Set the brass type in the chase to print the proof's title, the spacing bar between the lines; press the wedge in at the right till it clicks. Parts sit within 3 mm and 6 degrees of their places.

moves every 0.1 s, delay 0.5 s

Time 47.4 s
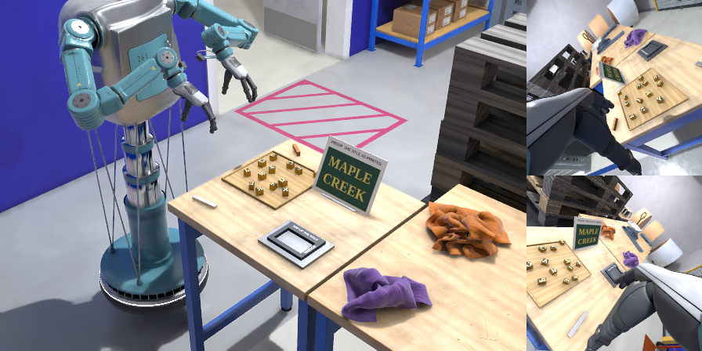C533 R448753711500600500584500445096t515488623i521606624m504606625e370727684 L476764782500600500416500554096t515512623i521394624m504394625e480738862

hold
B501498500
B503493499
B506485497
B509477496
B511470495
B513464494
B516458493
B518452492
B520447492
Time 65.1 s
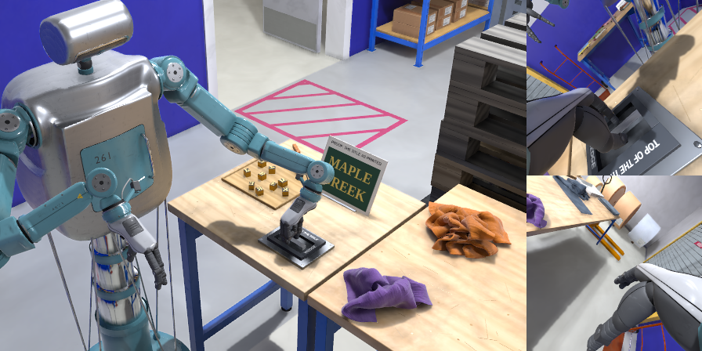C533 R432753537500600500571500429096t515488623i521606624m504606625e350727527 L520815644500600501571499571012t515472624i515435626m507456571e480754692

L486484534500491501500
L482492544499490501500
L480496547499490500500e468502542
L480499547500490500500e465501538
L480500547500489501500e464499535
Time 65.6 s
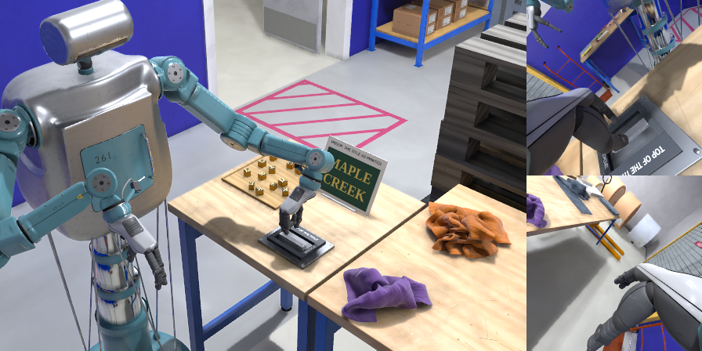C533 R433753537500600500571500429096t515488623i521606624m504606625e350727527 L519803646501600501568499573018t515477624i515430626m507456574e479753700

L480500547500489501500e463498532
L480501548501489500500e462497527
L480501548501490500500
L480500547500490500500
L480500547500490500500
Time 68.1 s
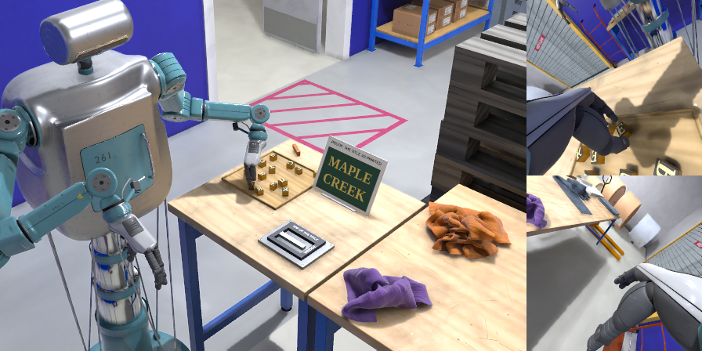C533 R432753537500600500571500429096t515488623i521606624m504606625e350727527 L489814720500600500514500599018t515477624i515430626m507456574e428751736

Lt500496500
Lt500496500i500505500
Lt500499500i500502500
Lt500495498i501506498m500500499
Lt501490497i502510496m500500497
Lt501489497i502511497
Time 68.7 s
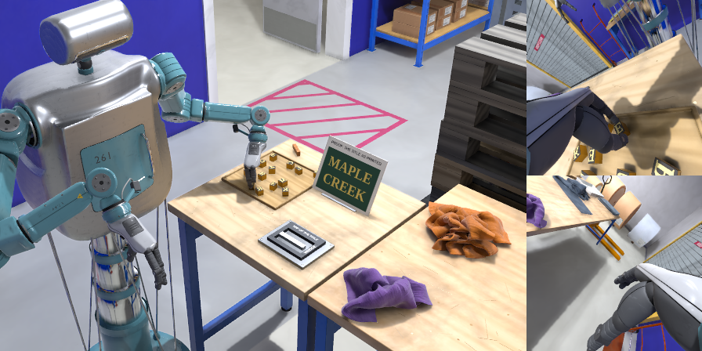C533 R432753537500600500571500429096t515488623i521606624m504606625e350727527 L489815720500600500514499599012t515472624i515435625m507456574e428751736

L500498500t501488497m500500497
L500486499m500500497
L501473497500502500500t501489497i501510497m500500497
L507467486500506500500m500500497
L513468472500510500500
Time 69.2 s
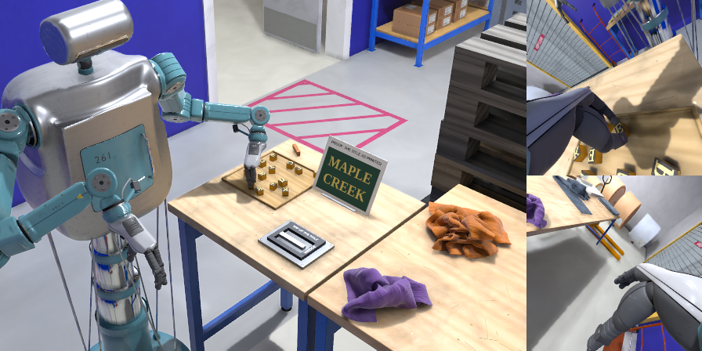C533 R432753537500600500571500429096t515488623i521606624m504606625e350727527 L488815720500600501514499599009t515471624i516437625m507456572e428751736

L519479458500513501500m500500497
L522489452500513501500e536507490
L523496449499513500500
L523499449499513500500m500500497
L523500449500513500500
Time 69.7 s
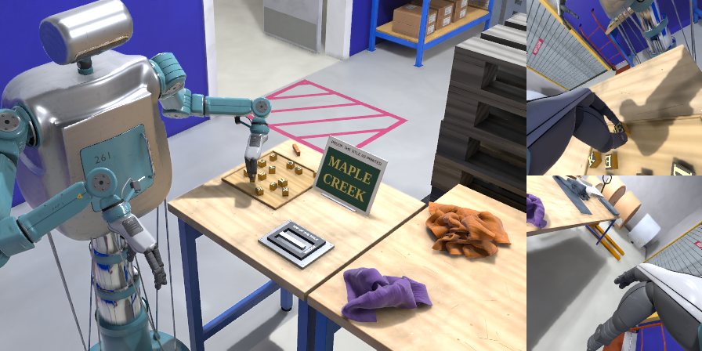C533 R432753537500600500571500429096t515488623i521606624m504606625e350727527 L491802714501600501521499598009t515470624i515437625m507456568e430748738

L523500449500513500500
L523500449499513500500
L523500449499513500500
L523501449499513499500
L523504451500512499500
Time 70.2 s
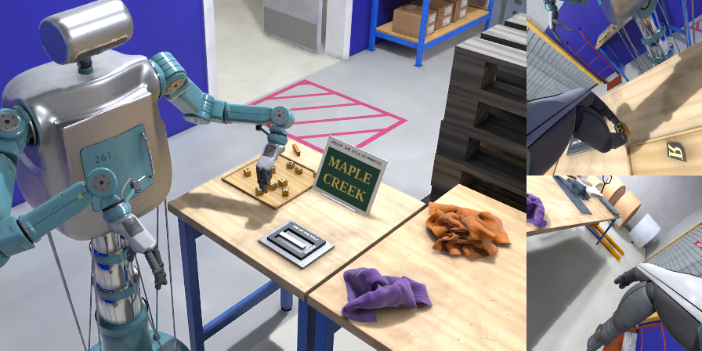C533 R432753537500600500571500429096t515488623i521606624m504606625e350726527 L503800687500600501545499590009t515470624i515437625m507456564e451751731

L518512462500511499500
L511518475499509500500
L504513488499505500500
L501504496
hold
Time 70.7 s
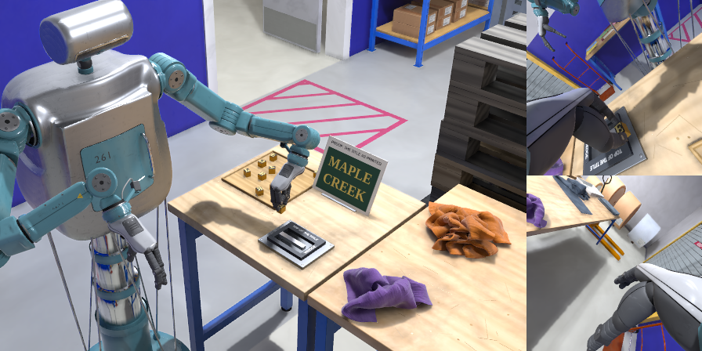C533 R432753537500600500571500429096t515488623i521606624m504606625e350726527 L515801661500600501564499577009t515470624i515437625m507456563e474752712

hold
L500500500
L500504500500501500500
L500511499
L500515499501501500500
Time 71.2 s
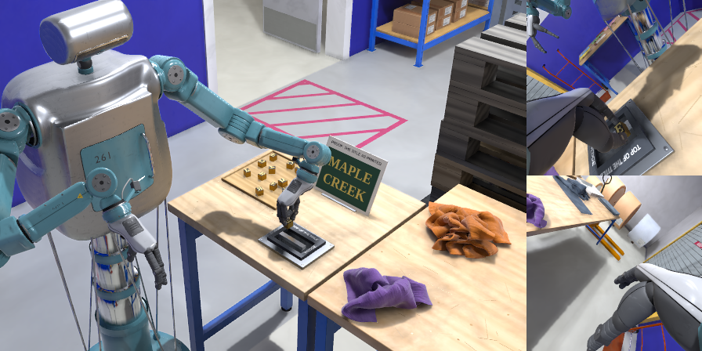C533 R432753537500600500571500429096t515488623i521606624m504606625e350726527 L518806654500600501571500571009t515470624i515437625m507456563e478752704

L500514499
L500510501
L499506503
L499502503
L499500503
hold
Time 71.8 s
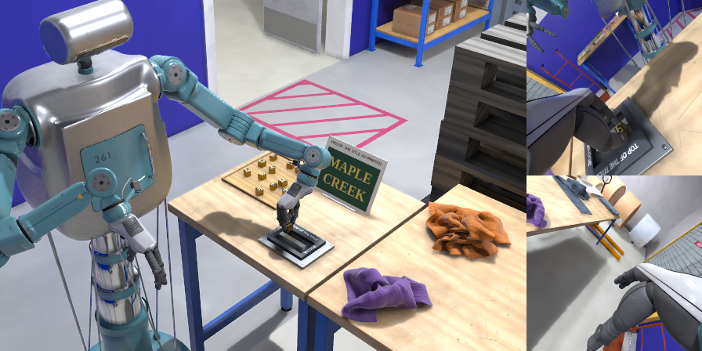C533 R432753537500600500571500429096t515488623i521606624m504606625e350726527 L518810654500600501572499570009t515470624i515437625m507456563e478753702

L500500502
L500500501
hold
hold
Lt500495499i501506498m500499500
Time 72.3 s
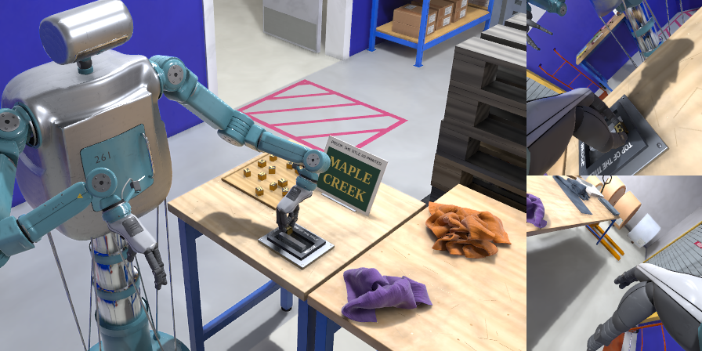C533 R432753537500600500571500429096t515488623i521606624m504606625e350726527 L517812655500600501572499570009t515470624i515437625m507456563e478753702

Lt501500500i500501500m501500500
Lt500501500i500499500m500501500
Lt500502500i500499500m500501500
Lt500502500i500498500
Lt500502500
Lt500501500i500498500
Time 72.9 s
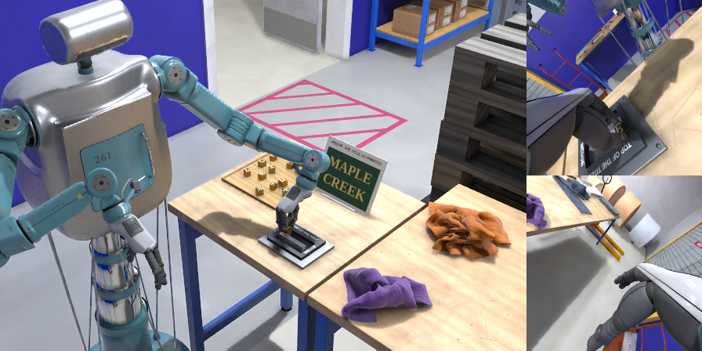C533 R432753537500600500571500429096t515488623i521606624m504606625e350726527 L517812655500600501572499570010t515470624i515436625m507456563e478753702

Li500499500
L500497500t500501500m500500505
L500491500m499500507
L500482503500497500500t500505501i500496500m499499508
L501472507499492500500m499500502
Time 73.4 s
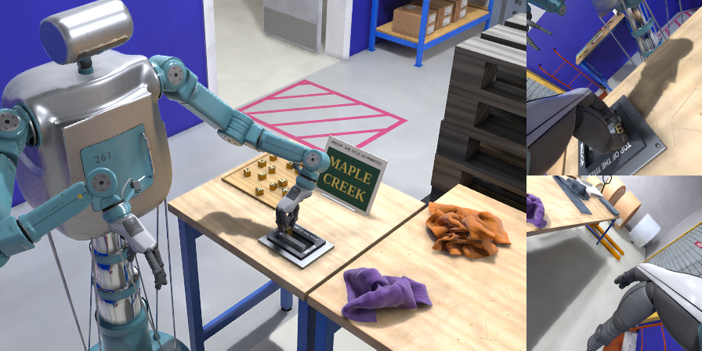C533 R432753537500600500571500429096t515488623i521606624m504606625e350726527 L517812655500600501572499570013t515473624i515433626m507457563e478753703

L502472519500487500500m500500502e490498523
L504481534500483500500m500500502
L506491544500481500500
L507495548500480500500m500500502
L506498549500480500500m500500502
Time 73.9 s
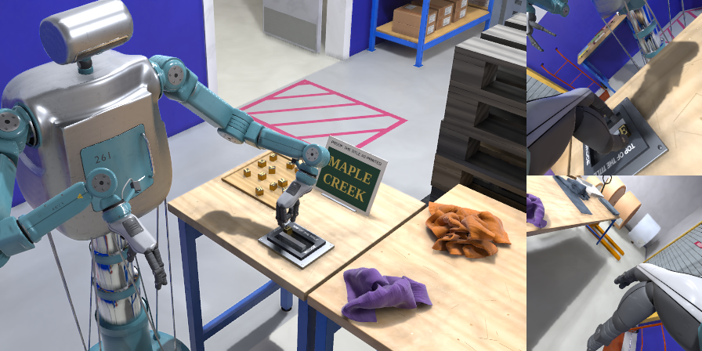C533 R433753537500600500571500429096t515488623i521606624m504606625e350726527 L517805656500600501568499573019t515476625i515429626m506456570e477752707

L506499548500480500500m500500502
L507500548500480500500
L507501548500481500500
L506501548500481500500
L506500548500480500500
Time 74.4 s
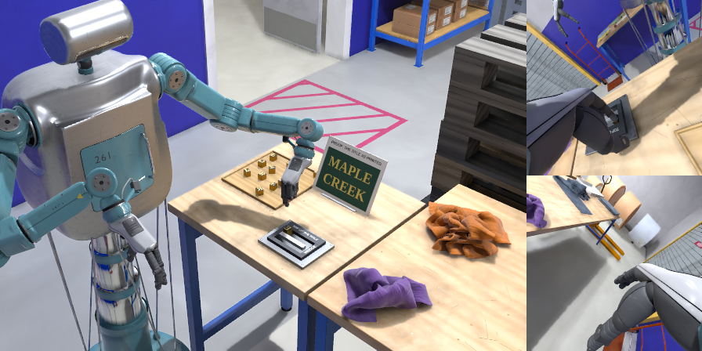C533 R432753537500600500571500429096t515488623i521606624m504606625e350726527 L520799678500600501539499592020t515478625i515428626m506457573e468750722

L506500548501480500500
L506500548501480500500
L506500548501481500500
L507500548501481500500
L507501548501480499500
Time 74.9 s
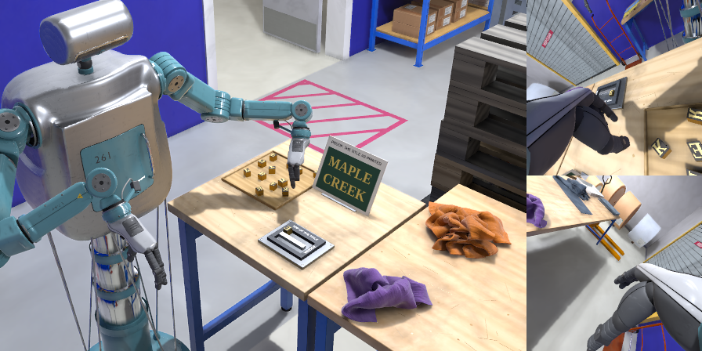C533 R432753537500600500571500429096t515488623i521606624m504606625e350726527 L524799704500600500504500600021t515478625i515428626m506457574e459748731

L506503548500480499500
L505510542500481500500
L504519530501483500500
L503519517501487500500
L501510506
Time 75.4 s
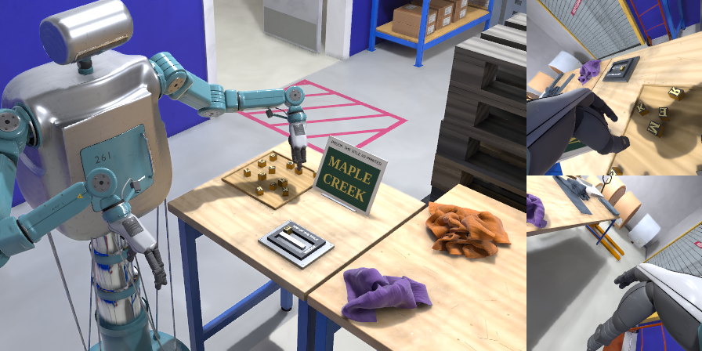C533 R432753537500600500571500429096t515488623i521606624m504606625e350726527 L528799729500600500468500595021t515478625i515428626m506457574e456745735

hold
hold
L500510500501499500500
L500519500
L500519500500499500500
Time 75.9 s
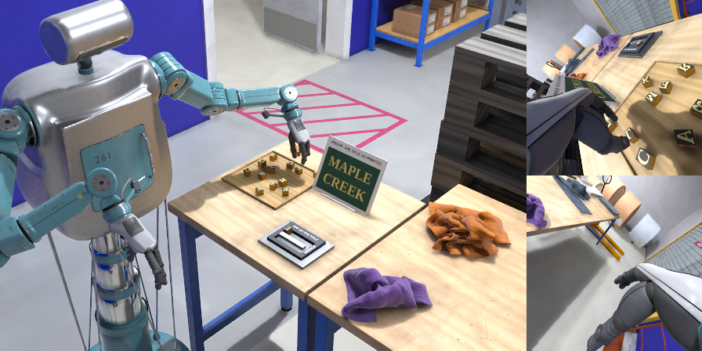C533 R432753537500600500571500429096t515488623i521606624m504606625e350726527 L529806743500600500445500583021t515478625i515428626m506457574e457744735

L501514500t500496500i500504500
L501509500t500495499i500504499
L500505500t500491498i501508498m500500498
Lt500499500i500502500m500500501
Lm500500501
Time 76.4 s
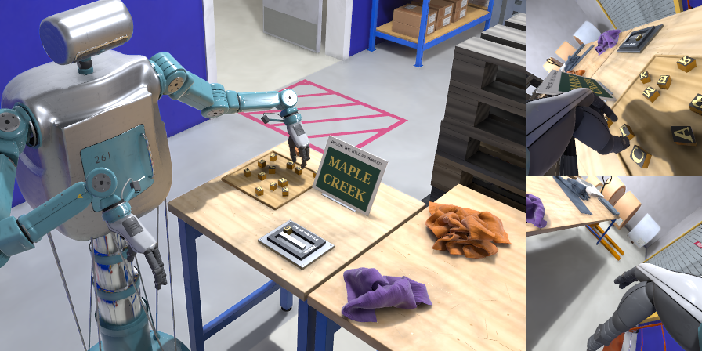C533 R432753537500600500571500429096t515488623i521606624m504606625e350726527 L529812743500600501444500583021t515478625i515428626m506457574e459745733

Lt500501501
Lt500496500i500504500
Lt500494500i500505500
Lt500494500i500505500
Lt500498499i500502499
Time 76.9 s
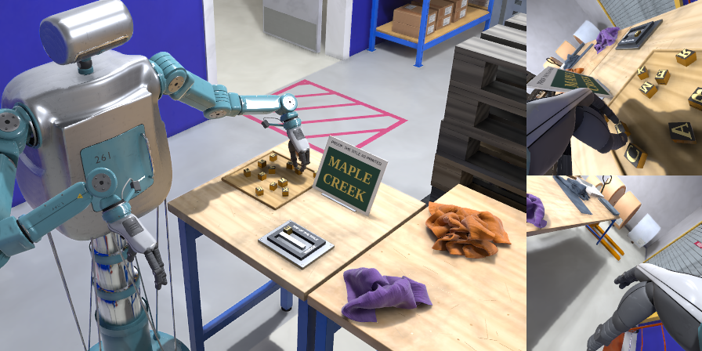C533 R432753537500600500571500429096t515488623i521606624m504606625e350726527 L529814743500600501444500583014t515473624i515432625m506457574e460745732

Lt501494498i501506498m500500499
Lt501490497i502510497m500500497
Lt501488497i502512497
L500498500m500500497
L500486500m500500497
L500474498500502500500m500500497
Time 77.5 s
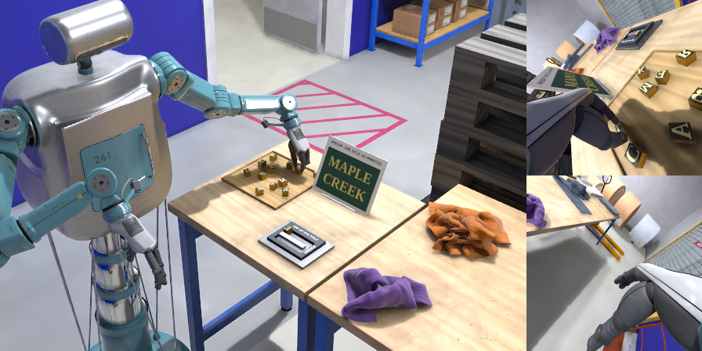C533 R432753537500600500571500429096t515488623i521606624m504606625e350726527 L529814743500600501444500583009t515470624i515435625m506457574e460745732

L499468487500509500500m500500497
L498469474500516500500
L497478462500519500500m500500497
L496488455499519500500
L495495453499519501500m500500497
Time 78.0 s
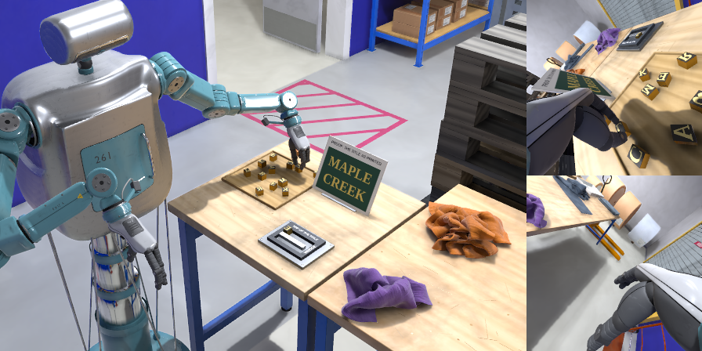C533 R433753537500600500571500429096t515488623i521606624m504606625e350726527 L530809743500600501444499583008t515470624i516436625m507457569e458745734

L496498452499519500500
L496500452499519500500
L496500452500519500500m500499498
L496500452500519500500
L496500451499519500500
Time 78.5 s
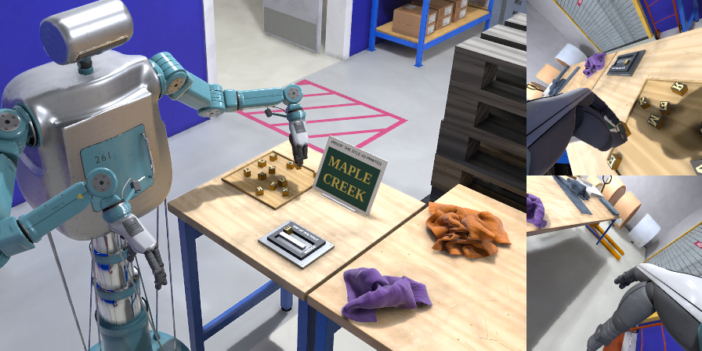C533 R432753537500600500571500429096t515488623i521606624m504606625e350726527 L528799723500600501474499596008t515470624i516436625m507457566e456746734

L496500452499519501500
L496500452500519501500
L496500452500519500500
L496499452499519500500
L496499452499519500500
